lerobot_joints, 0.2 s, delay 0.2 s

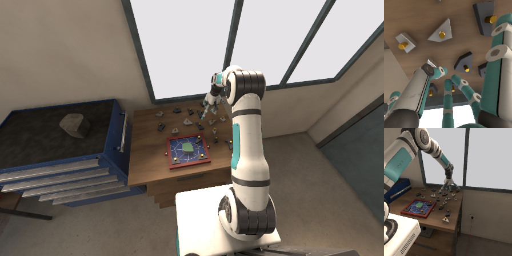R joints 8 49 77 7 47 -45, 734 -69 83, 14 7 -99, 83 54 16, 15, tips 0 -16 146, 113 -37 129, 9 12 147, -9 13 147, -112 -37 129. Torso joints 725. Base. Camera 18 175 804, 61 -10 -79, -16 -99 0
{"j1.pos": 7.8, "j2.pos": 48.7, "j3.pos": 76.8, "j4.pos": 7.0, "j5.pos": 47.3, "j6.pos": -45.4, "grip.pos": 10, "thumb_x.pos": 0.0, "thumb_y.pos": -16.1, "thumb_z.pos": 146.4, "index_x.pos": 112.8, "index_y.pos": -36.6, "index_z.pos": 129.2, "middle_x.pos": 8.9, "middle_y.pos": 12.5, "middle_z.pos": 146.6, "ring_x.pos": -9.0, "ring_y.pos": 12.8, "ring_z.pos": 146.5, "little_x.pos": -112.4, "little_y.pos": -36.6, "little_z.pos": 129.1, "t1.pos": 724.6, "forward.pos": 0.0, "left.pos": 0.0, "turn_left.pos": 0.0}

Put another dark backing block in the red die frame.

{"j1.pos": 10.3, "j2.pos": 63.1, "j3.pos": 50.8, "j4.pos": 5.0, "j5.pos": 53.1, "j6.pos": -27.8, "grip.pos": 10, "thumb_x.pos": 0.0, "thumb_y.pos": -16.0, "thumb_z.pos": 146.4, "index_x.pos": 112.8, "index_y.pos": -36.6, "index_z.pos": 129.4, "middle_x.pos": 8.3, "middle_y.pos": 12.0, "middle_z.pos": 146.6, "ring_x.pos": -8.7, "ring_y.pos": 12.7, "ring_z.pos": 146.5, "little_x.pos": -112.5, "little_y.pos": -36.2, "little_z.pos": 129.5, "t1.pos": 724.6, "forward.pos": 0.0, "left.pos": 0.1, "turn_left.pos": 0.0}
